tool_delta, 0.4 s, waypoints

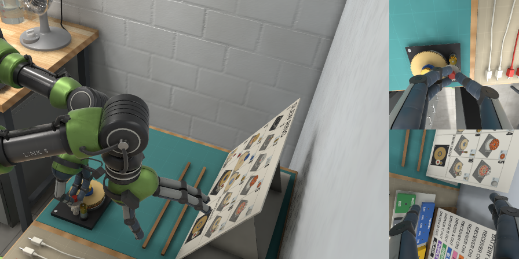R 23 627 512, 62 78 5, 78 -62 5, 126, tips 0 -75 146, 12 74 147, -12 74 147. L -202 778 680, -1 100 -1, -48 -2 -88, 4, tips 0 10 146, 12 -11 146, -12 -11 147. Camera 854, 7 62 78, 99 -11 0

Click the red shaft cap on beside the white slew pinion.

R500500500i500500500m500500500 L500500500500500500505t500503500i500498500m500497500
